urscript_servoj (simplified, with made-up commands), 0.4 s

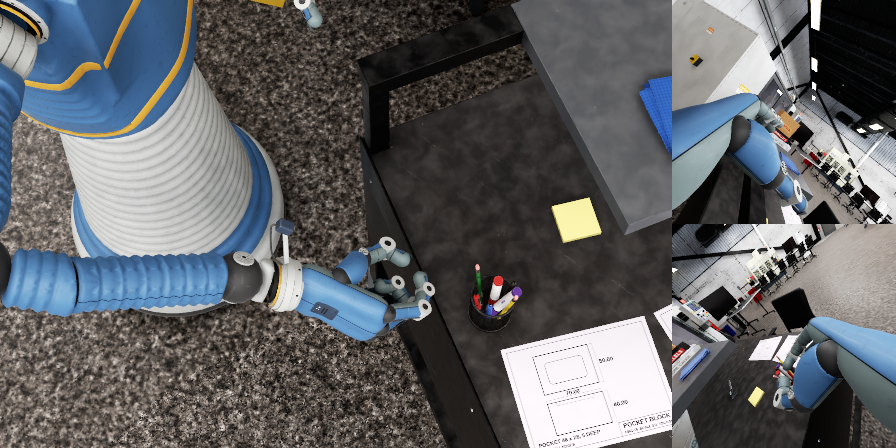R joints 131 63 23 108 -17 16 23, 787 -391 1196, 49 76 -43, 81 -58 -11, 5, tips 30 53 177, 32 98 179, 11 70 119, -18 65 107. L joints 147 -9 51 141 49 106 52, 566 -8 1435, 87 -48 -9, -48 -82 -31, 154, tips 26 17 196, 37 -167 199, 7 -168 200, -22 -169 194. Torso joints 422. Camera 941 -1048 2986, -16 36 -92, 96 29 -5
right: servoj([2.2795, 1.0944, 0.4073, 1.8887, -0.3017, 0.2855, 0.4055])
right: rq_move(247)
right: set_thumb([0.030, 0.053, 0.177])
right: set_index([0.032, 0.098, 0.179])
right: set_middle([0.011, 0.070, 0.119])
right: set_ring([-0.018, 0.065, 0.107])
left: servoj([2.5594, -0.1569, 0.8876, 2.4606, 0.8543, 1.8557, 0.9055])
left: rq_move(0)
left: set_thumb([0.026, 0.017, 0.196])
left: set_index([0.037, -0.167, 0.199])
left: set_middle([0.007, -0.168, 0.200])
left: set_ring([-0.022, -0.169, 0.194])
set_torso([0.422])

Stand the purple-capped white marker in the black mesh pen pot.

halt
